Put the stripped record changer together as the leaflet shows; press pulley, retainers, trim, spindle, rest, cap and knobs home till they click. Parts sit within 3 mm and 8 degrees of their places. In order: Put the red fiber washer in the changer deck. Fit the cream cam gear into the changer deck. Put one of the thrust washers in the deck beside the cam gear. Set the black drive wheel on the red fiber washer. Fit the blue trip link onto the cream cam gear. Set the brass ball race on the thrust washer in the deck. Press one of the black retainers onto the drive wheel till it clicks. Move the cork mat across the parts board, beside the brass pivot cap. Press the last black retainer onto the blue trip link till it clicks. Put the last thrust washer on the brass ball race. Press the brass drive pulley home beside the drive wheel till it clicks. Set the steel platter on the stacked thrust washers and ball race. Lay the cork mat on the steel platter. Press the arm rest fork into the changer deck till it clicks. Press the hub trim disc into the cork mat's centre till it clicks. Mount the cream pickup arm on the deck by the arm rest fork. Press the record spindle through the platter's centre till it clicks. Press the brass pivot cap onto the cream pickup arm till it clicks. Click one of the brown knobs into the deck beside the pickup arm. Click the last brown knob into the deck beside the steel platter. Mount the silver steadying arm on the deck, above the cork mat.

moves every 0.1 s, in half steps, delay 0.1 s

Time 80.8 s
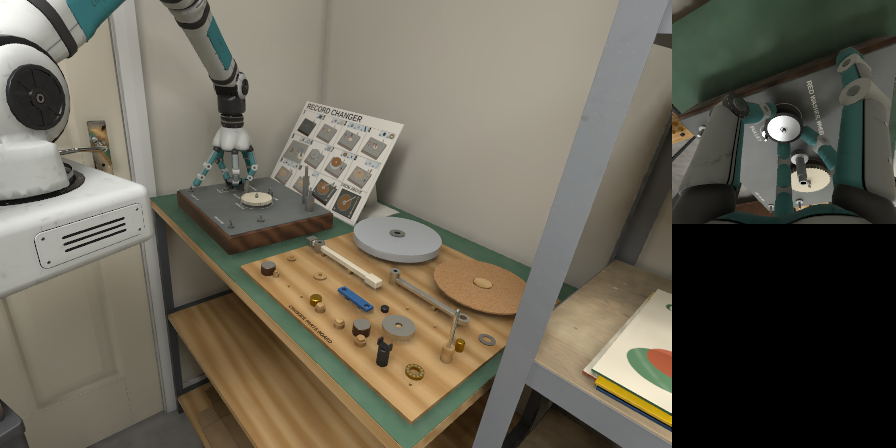C525 R431596513500600500581500442043t500471646i590471645m517524646r482524646l400467640e416474430

Rt500506498m496495498r503495498
Rt500500499m500499500r500499500
Rt500499500m501500500r500501500
Rm501500500
Rt500499500m500500499r500500499
Rt500499500m500500499r499500499
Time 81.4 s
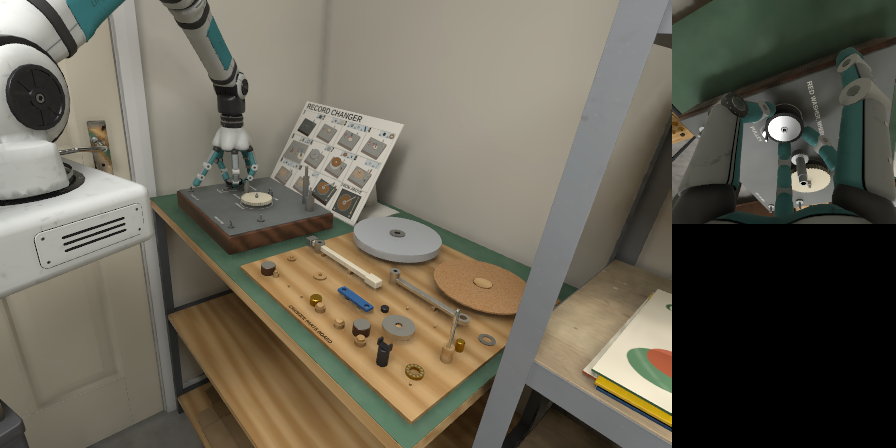C525 R431596513500600500582500442047t500470646i590471645m518526646r482526647l400467640e416474431

Rt500495500i502499499m503503500r496503500l499500499
Rt500495500i512496493m504505500r496504500l494498495
Rt500495500i514495491l495498496
Ri514495491m501502500r499502500l488496490
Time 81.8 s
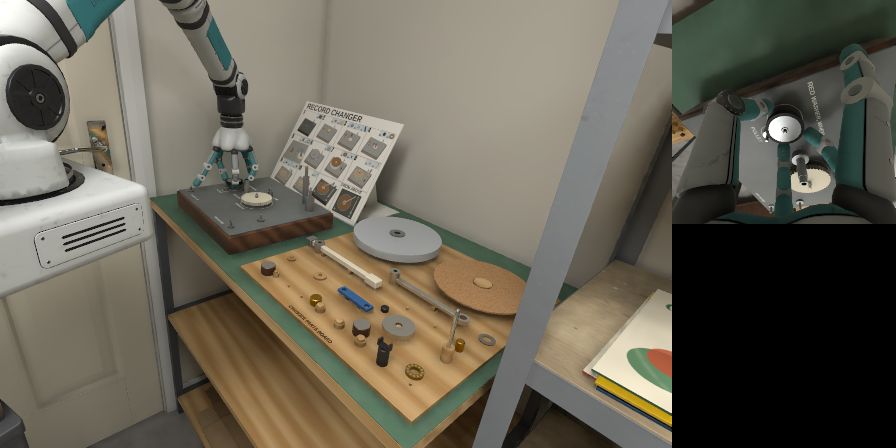C525 R431596513500600500582500442057t500465646i598468640m522530646r478530646l400467639e416474431

Ri512496491
Rt500499501i509497492m500500501l492498494
Ri506498495
Rl496499497
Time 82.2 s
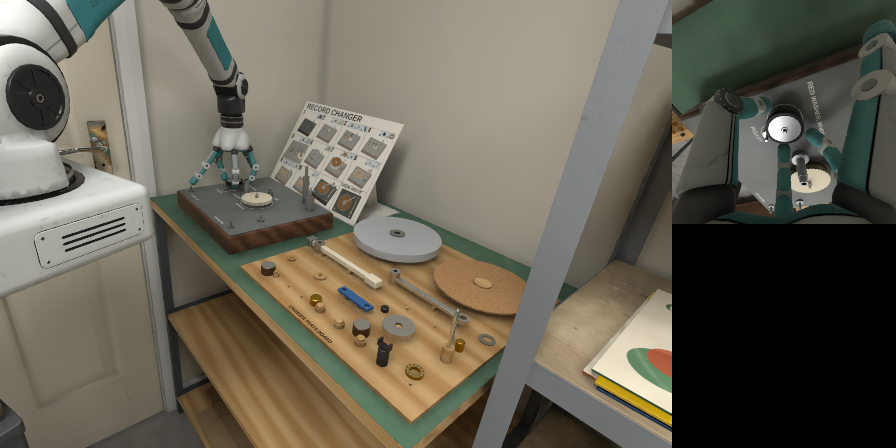C525 R431596513500600500582500442059t500463647i612464630m522530647r478530646l391465632e416474431

Ri502499498l496499496
hold
Rt500503500m499498500r501499501
R500490497t500506500m497495500r503496501
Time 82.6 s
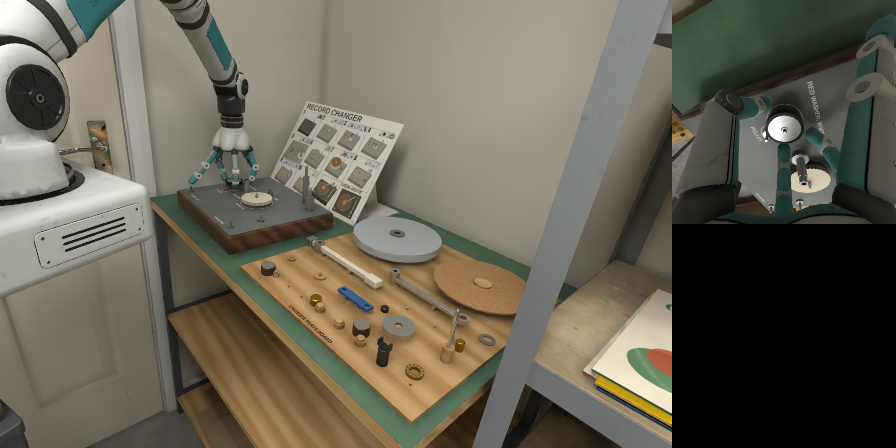C525 R431596513500600500582500442058t500463647i610464632m522530647r478530646l390465632e416474430

R502478496t500509500m495493500r505494500
R504458492500502500500t500506500m493491500r506492500
R510442483500506500500t500506500m496495500r504495500
R524432461500516500500t500505500m497495500r503495500
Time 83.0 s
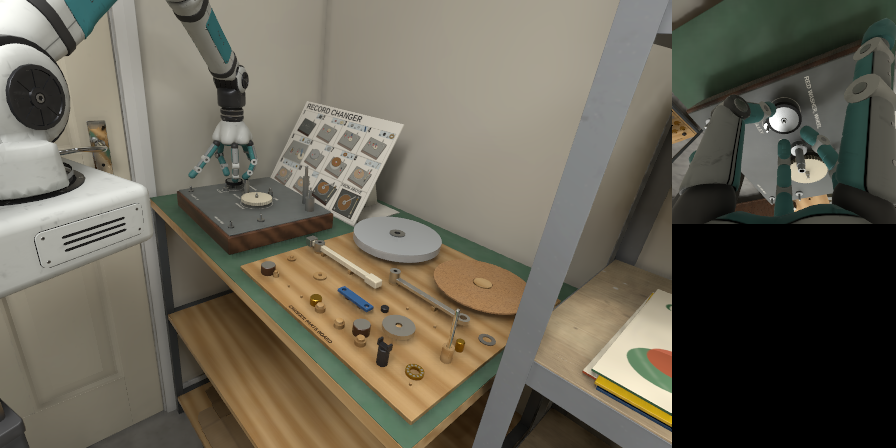C525 R432588511500600500580500440040t500472647i609464633m516522647r484523647l390465632e416469427

R539430441500524500500t500504498m498497498r502497498l497499497
R550440425500532500500t500510496i501500499m494492496r505492496l499500499
R555456419498536501500t500502499i504499497m499499499r501498499l497499497
R557470415498538501500t500505499i502499498m497497499r503496499l498499498
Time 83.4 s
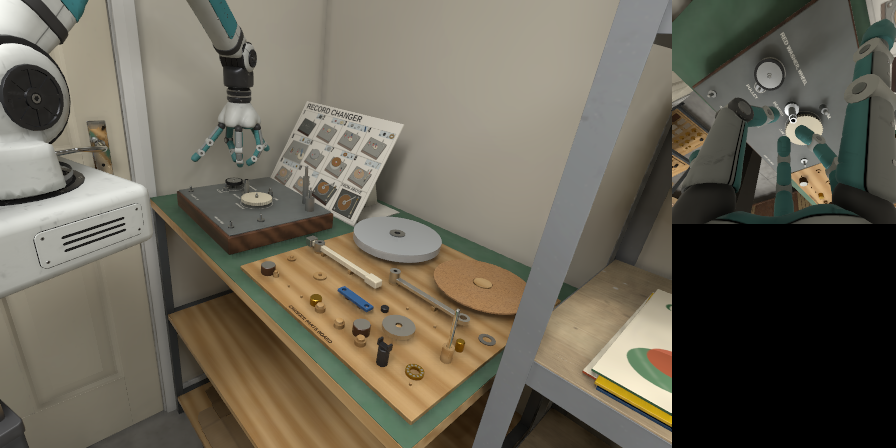C525 R442576497500600501565501424025t500480644i609465633m512516645r487517645l391465633e419457415

R557478415500538500500t500506497i499500501m496495498r504495498l501500501
R557484415499536498500t500497502i502499498m502502502r499502502l496499496
R557488415497536500500t500494503m503504502l496499496
R557492415498536501500
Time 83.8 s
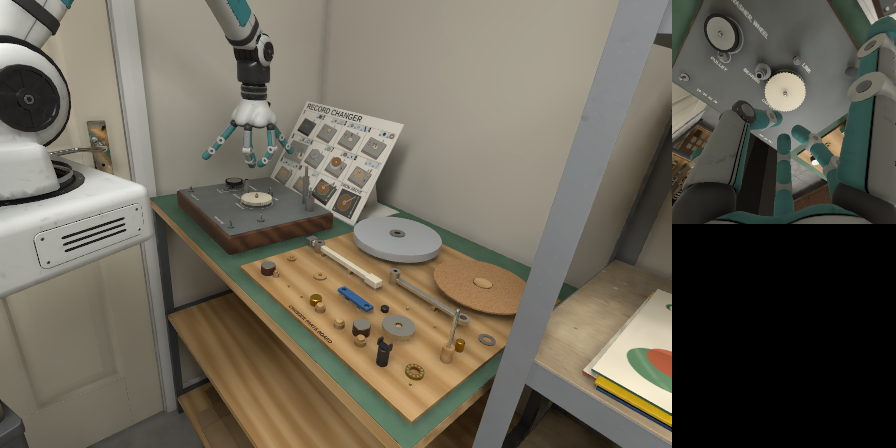C525 R454573480500600500542500409027t500479646i611464631m512517646r487517646l391465632e422450403

R557494415500536500500i502500498
R557496415499538498500
R555498415499538498500
R556500416500536500500i503499497
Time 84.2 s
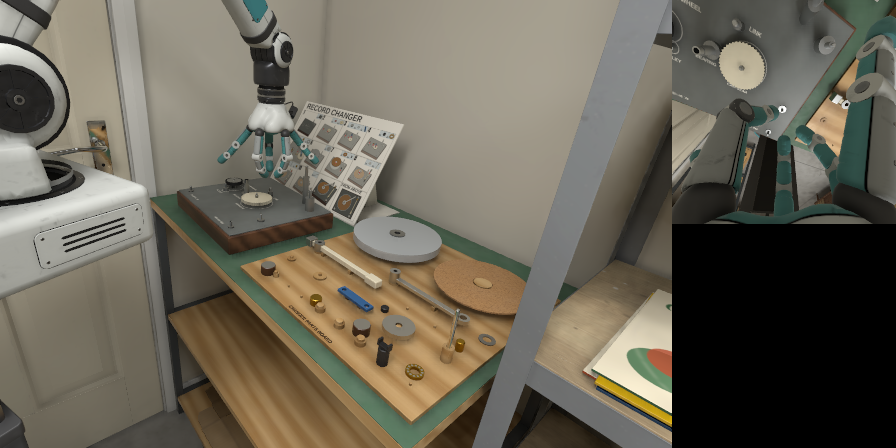C525 R467572462500600501515501401032t500476647i610464632m514519646r486519647l391465633e425446394

R557500415500536500500
R557502415497536500500
R556504416497536500500
R556506416499536498500
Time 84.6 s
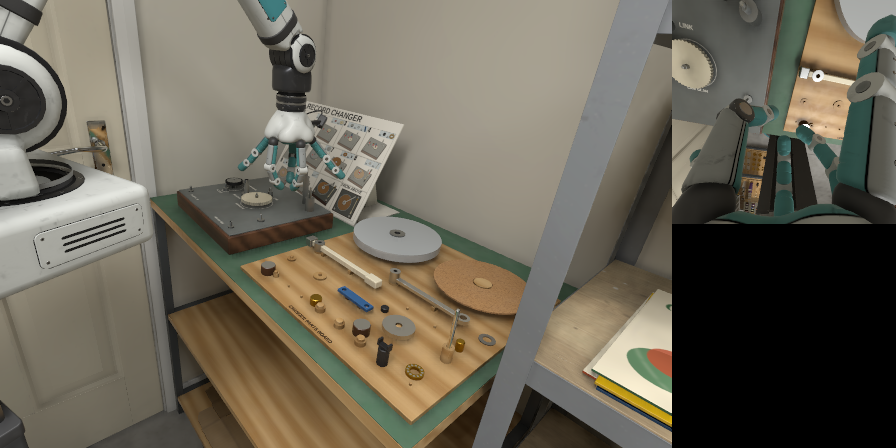C525 R479573444500600500488500401032t500476647i611464631m514519646r486519647l391465633e428444387

R555508415500538500500
R557508415500538500500
R557512415499536498500
R556516416499536498500
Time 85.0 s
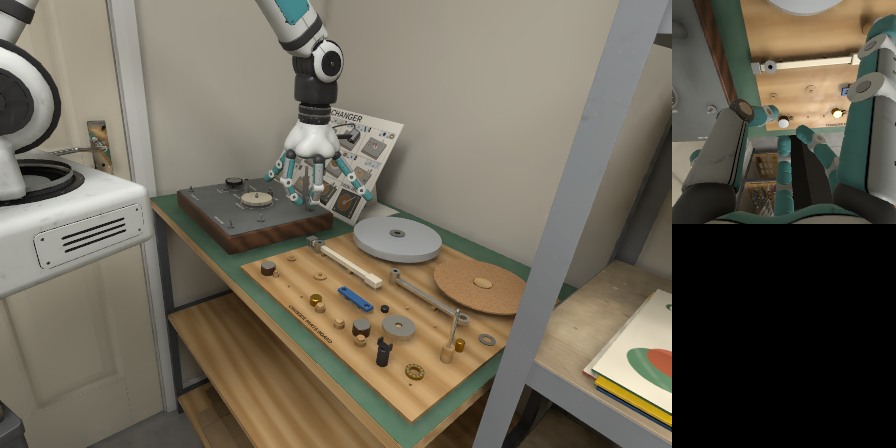C525 R492575427500600501461500408032t500476647i611464631m514519646r486519647l391465633e432443381

R554520417499536498500
R556526416499536498500
R556532416499536498500
R554544420499536498500
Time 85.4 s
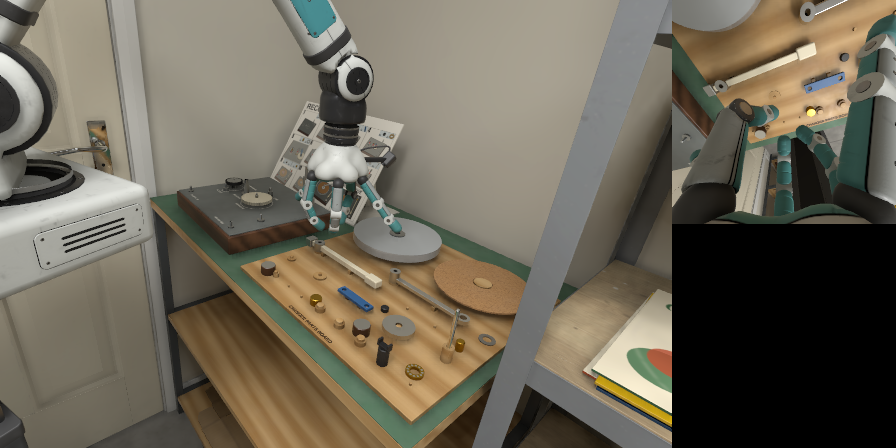C525 R504581409500600501438500422032t500476647i611464631m514519646r486519647l391465633e440446377

R548558426500532500500
R536570443500524500500
R525574463499516498500
R512560482499508498500
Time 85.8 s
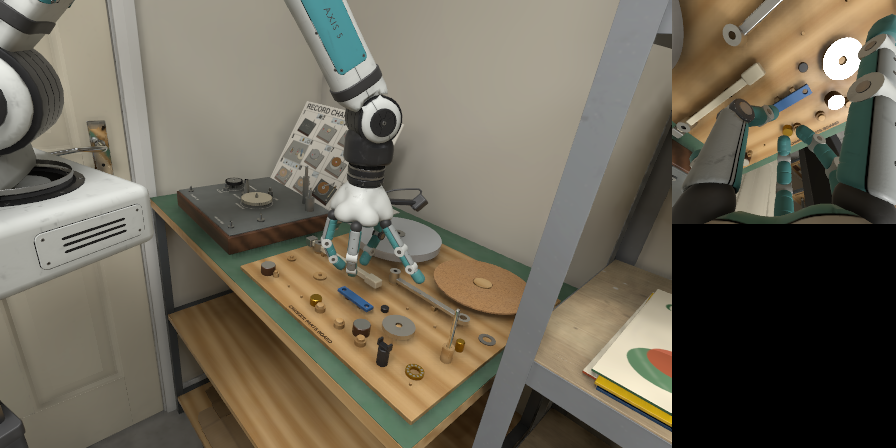C525 R513597396499600501424500435032t500476647i611464631m514519646r486519647l391465633e453453376

R501540494
R497520500499500498500
R497508500
hold
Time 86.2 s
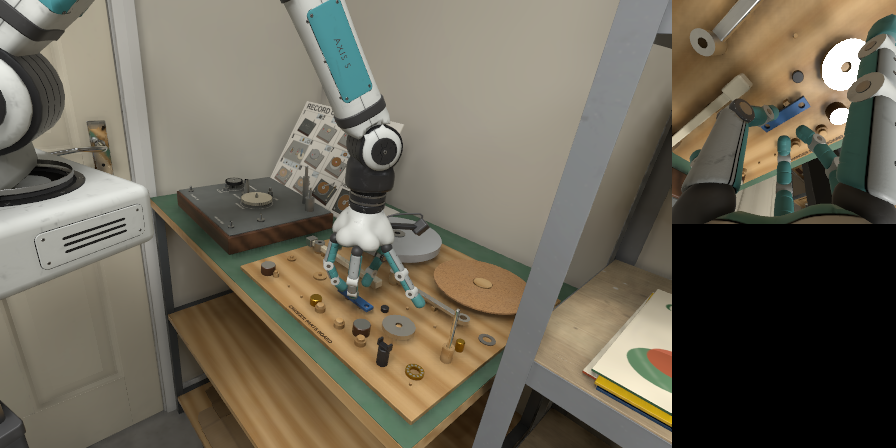C525 R513601396500600500423500436032t500476647i611464631m514519646r486519647l391465633e457456377

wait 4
R497498500
hold
hold
hold
R499506498
R498512497
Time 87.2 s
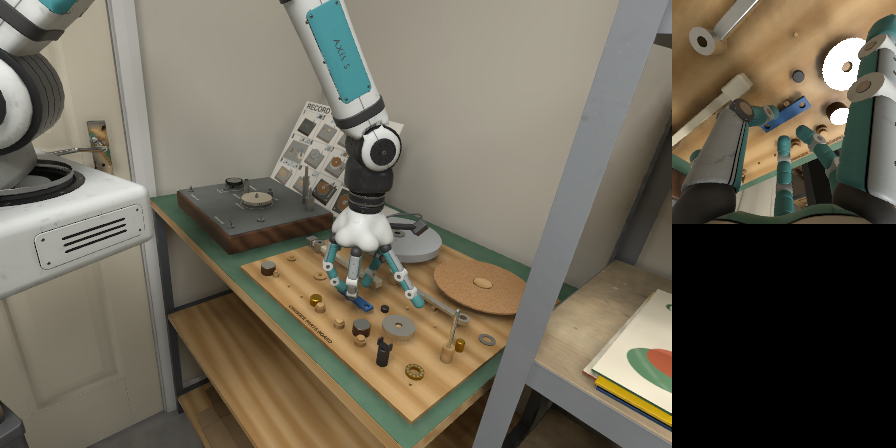C525 R513602396500600500423500436032t500476647i611464631m514519646r486519647l391465633e457456377

R497518500
R497518500
R499514498
R499508498
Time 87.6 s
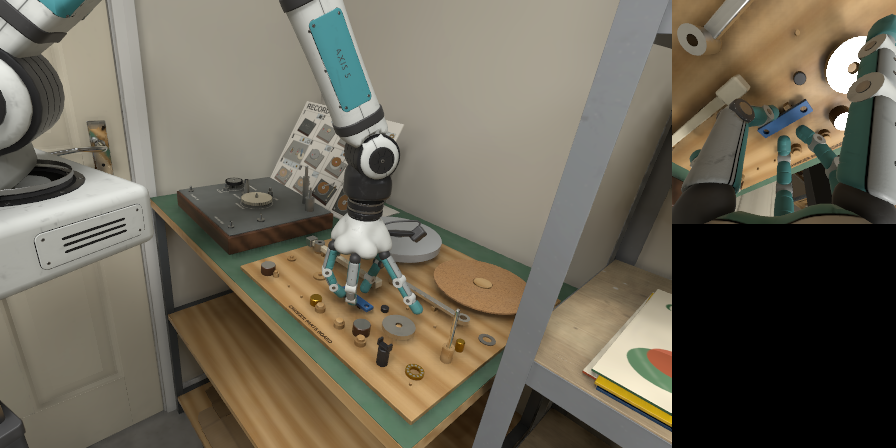C525 R513606396500600500423500436032t500476647i611464631m514519646r486519647l391465633e459458378

hold
hold
hold
Rt500504500i502499498m498497500r502497500
Rt500508500m496495500r504494500
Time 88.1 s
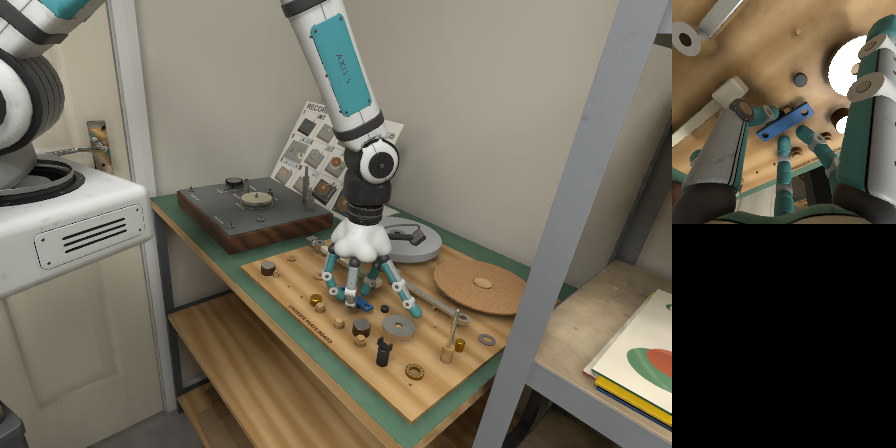C525 R513606396500600500423500436029t500478647i612464630m513518647r487518647l391465633e460459378

Rt500506500m494492500r503495500
Rt500506500i501500499m497496500r504495500
Rt500505500m497495500r504495500
Rt500504498m499498498r502497498
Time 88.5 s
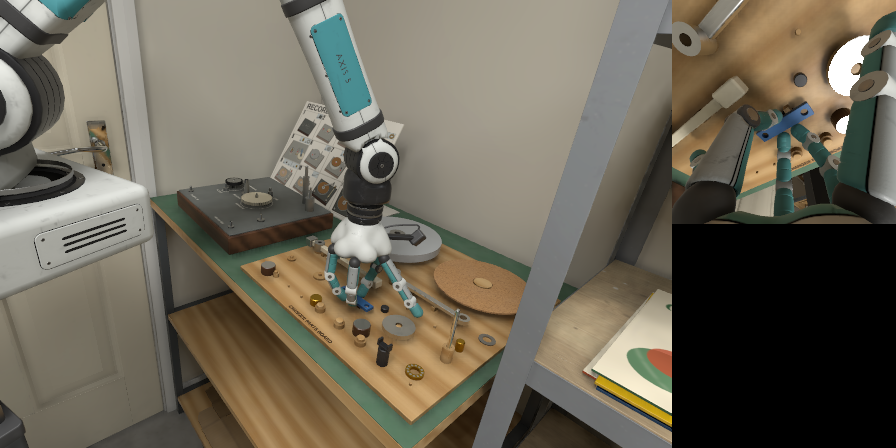C525 R513606396500600500423500436017t500484648i612464630m510514648r490514648l391465633e460459378

Rt500508495i498501502m496494496r504494496l499499499
Rt500510493i495502505m495493494r504493494l503501502
R499500498t500506496i493502506m498496498r502496497l505501504
Rt500503498i495501504m500497498r500497498l503501503
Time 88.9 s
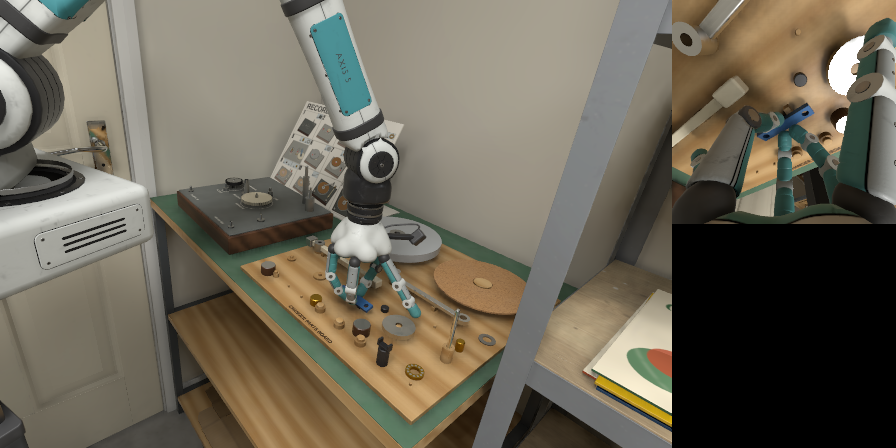C525 R513606396500600500423500436013t500487644i606466635m507513646r492513646l396466637e460459378

Rm500495498r500495498
Rt500503499m500494497r501494497l499500499
Rt500504498i499500500m499493497
R499494498t500505498i499500500r502493497l503501502
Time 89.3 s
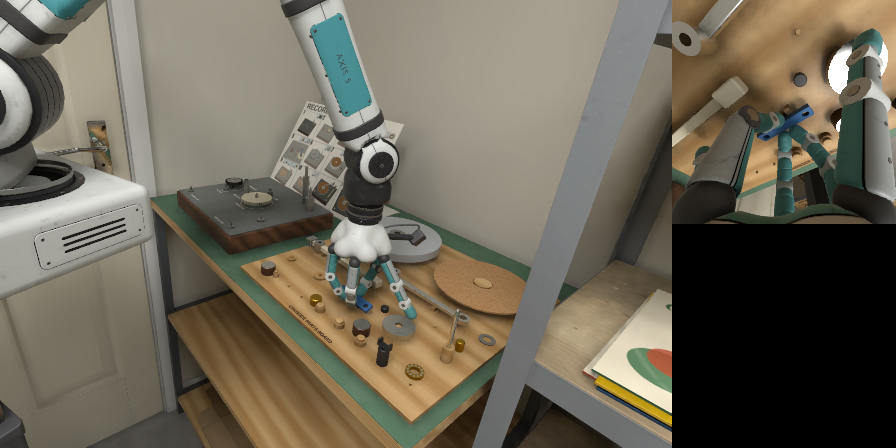C525 R513606396500600500423500436013t500487645i602466638m508513645r492513646l396466637e460459378

R499486498t500506497i499501500m498492497l505501503
R497472500500498500500t500507496i501500500m498492496r502492496l506502504
R497458502500496500500t500508496i502500499l506502504
R491444511500482500500l506502504
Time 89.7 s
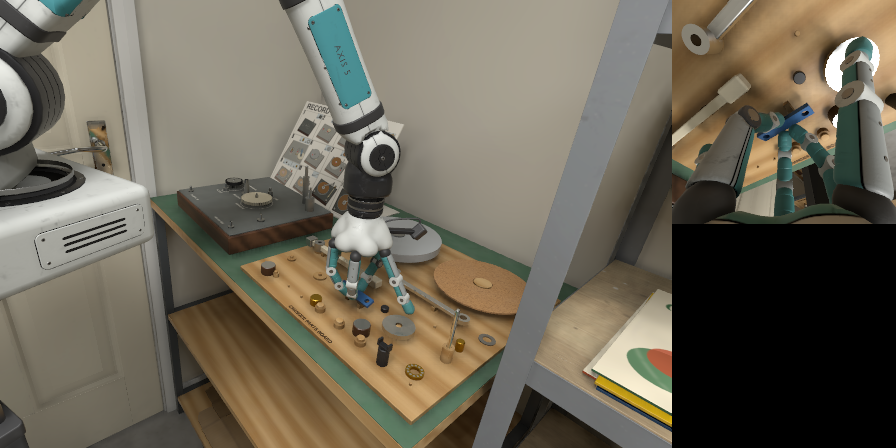C525 R513600397500600500425500434012t500487645i600468640m508512646r492512646l403468641e456456377

R483430524500462500500
R477428536500444500500
R471438542500434500500t500507497i499500500m498491495r502491495
R471452545500430500500
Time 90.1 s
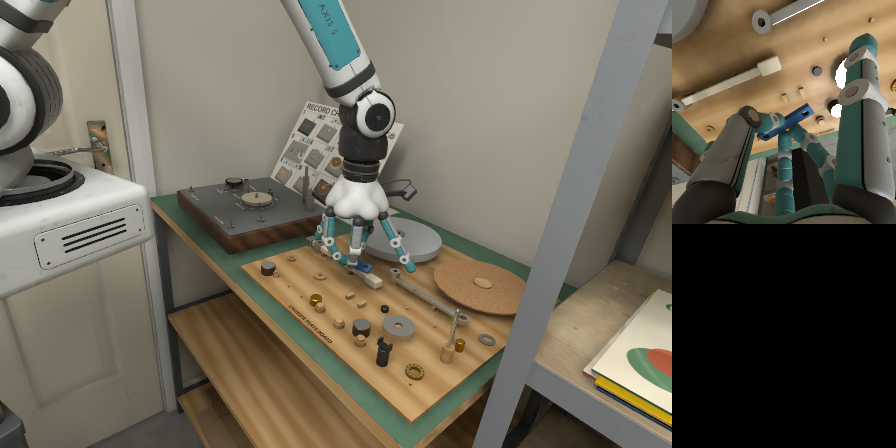C525 R508587404501600500454500411012t500487645i600468640m508512646r492512646l406469643e446449377

R471462545501428502500
R474468546501428502500i496501502
R472472547500428500500i494502503
R472476547500428500500
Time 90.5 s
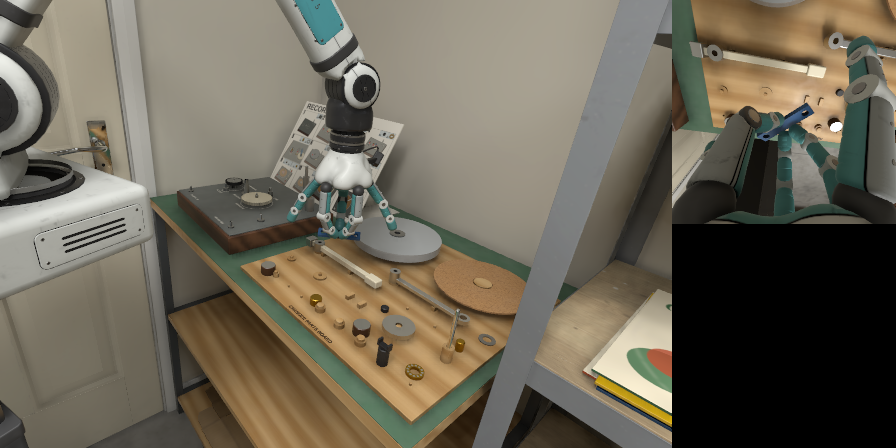C525 R502580414501600500506500400012t500487646i596469642m508512646r492512646l406469643e439446379

R471478545501428502500i494502503
R472482544501430502500i495502503m499490496r501491496
R472484544500430500500
R471484545500428500500
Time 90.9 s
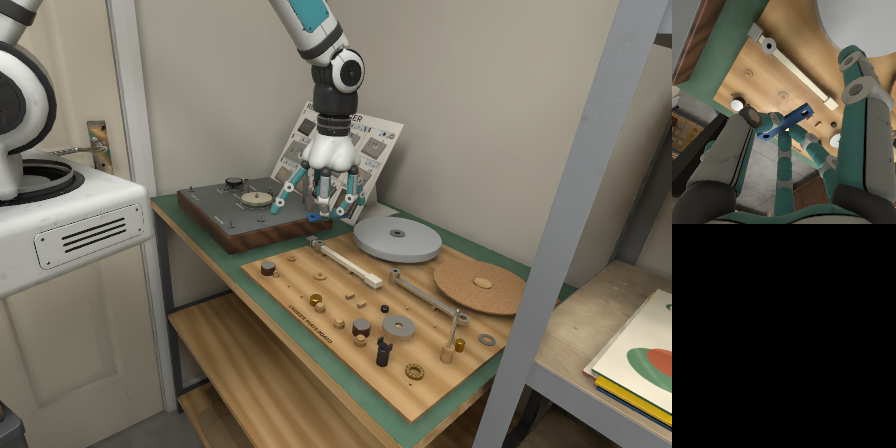C525 R496576424500600500556500417012t500487646i590471645m508512646r492512646l406469643e435445381

R472484547500428500500
R472486547501428502500
R472488544501428502500
R472490544501430502500
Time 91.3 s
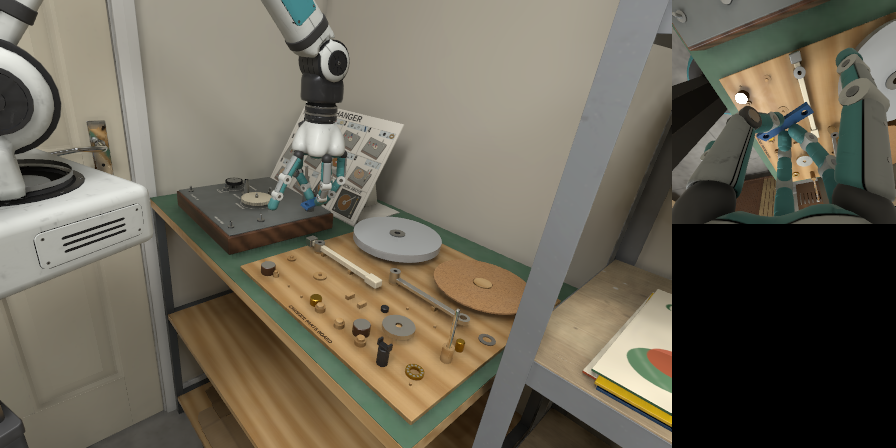C525 R490574434500600500590500457012t500487646i589471645m508512646r492512646l406469643e432444384

R472490544500430500500
R472490547500428500500
R472490547503428500500
R472492544501428502500
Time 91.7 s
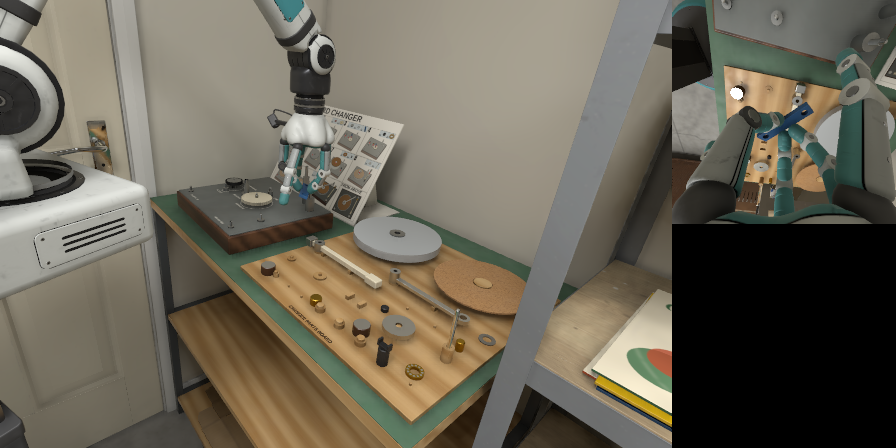C525 R484572445500600500600500509012t500487646i589471645m508512646r492512646l406469643e430445387

R472492544500428500500
R472492547500428500500m500490495r500491496
R471494545501430502500
R472494544501430502500
